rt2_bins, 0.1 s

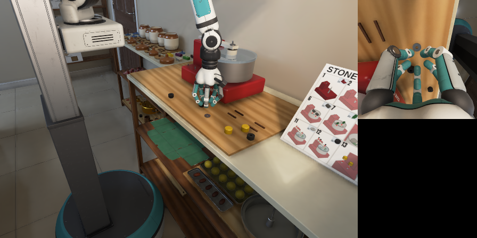R 422 -284 915, 0 0 -100, -50 87 0, 32, tips 0 -25 147, 23 -7 146, 14 19 146, -14 19 146, -23 -7 146. Base. Camera -114 -933 1347, 45 72 -53, 85 -52 0

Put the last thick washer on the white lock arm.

0 128 127 124 128 128 128 200 128 128 128 128 128 128 128 128 128 128 128 128 128 128 128 128 128 128
